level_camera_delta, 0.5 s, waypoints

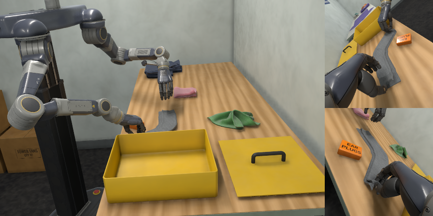R -167 614 1200, 13 99 9, 83 -16 53, 0, tips 16 43 122, 21 58 125, 4 57 124, -13 53 122, -28 56 109. L -39 540 1501, 0 100 -7, -4 7 100, 49, tips 15 -15 124, 21 -79 125, 4 -79 125, -12 -80 122, -28 -82 110. Base. Camera 639, -3 38 93, 100 8 0

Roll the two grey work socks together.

R515483511485497522500t500507497i500493498m500498500r500500500l500500500 L500500500500500500499t500499500i500501500m500500500r500501500l500500500 B500500500
